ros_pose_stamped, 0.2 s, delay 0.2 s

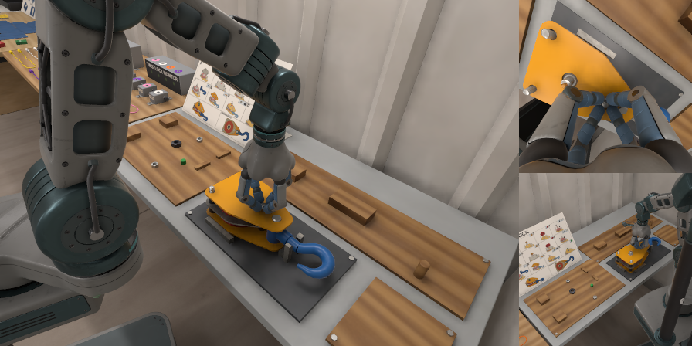R 496 -39 93, 0 0 -100, 10 -100 0, 14, tips 0 -16 156, 15 0 155, 0 17 156, -16 0 156. Base. Camera 252 -461 540, 38 70 -60, 90 -44 5
pose: {position: {x: 0.4959, y: -0.0388, z: 0.0932}, orientation: {x: -0.999, y: -0.050, z: -0.002, w: 0.000}}
gripper: {position: 0.0141}
thumb: {thumb_x: 0.0000, thumb_y: -0.0165, thumb_z: 0.1555}
index: {index_x: 0.0154, index_y: 0.0000, index_z: 0.1549}
middle: {middle_x: 0.0000, middle_y: 0.0166, middle_z: 0.1555}
ring: {ring_x: -0.0157, ring_y: 0.0000, ring_z: 0.1555}
base: {forward: 0.0000, left: 0.0000, turn_left: 0.000}

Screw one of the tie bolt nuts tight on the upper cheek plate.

pose: {position: {x: 0.4954, y: -0.0397, z: 0.0881}, orientation: {x: -0.995, y: 0.103, z: 0.000, w: 0.002}}
gripper: {position: 0.0000}
thumb: {thumb_x: 0.0000, thumb_y: -0.0153, thumb_z: 0.1555}
index: {index_x: 0.0134, index_y: -0.0020, index_z: 0.1549}
middle: {middle_x: 0.0000, middle_y: 0.0142, middle_z: 0.1546}
ring: {ring_x: -0.0126, ring_y: -0.0020, ring_z: 0.1544}
base: {forward: 0.0001, left: 0.0000, turn_left: 0.000}
